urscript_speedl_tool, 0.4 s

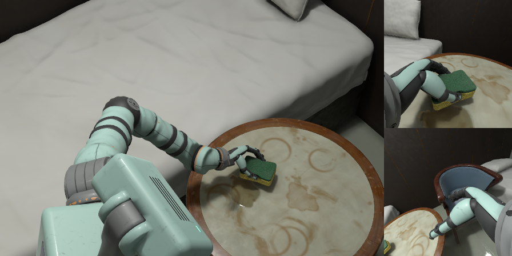R 232 1144 486, 12 55 83, 99 1 -15, 81, tips 13 -10 103, 18 89 104, 3 90 105. L 159 1404 929, 71 63 -30, -38 0 -92, 50, tips 13 -8 105, 18 -70 106, 4 -70 106. Camera 1982, -2 79 61, 100 2 0

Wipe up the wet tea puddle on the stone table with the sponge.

speedl(in_tool([0.000, 0.000, 0.000, 0.00, 0.00, 0.00]), a=5) # right
rq_move(0) # right
set_thumb([0.000, 0.000, 0.000]) # right
set_index([0.000, 0.000, 0.000]) # right
set_middle([0.000, 0.000, 0.000]) # right
speedl(in_tool([-0.032, 0.024, 0.026, 0.00, 0.00, 0.00]), a=5) # left
rq_move(144) # left
set_thumb([0.000, 0.000, 0.000]) # left
set_index([0.000, 0.000, 0.000]) # left
set_middle([0.000, 0.000, 0.000]) # left
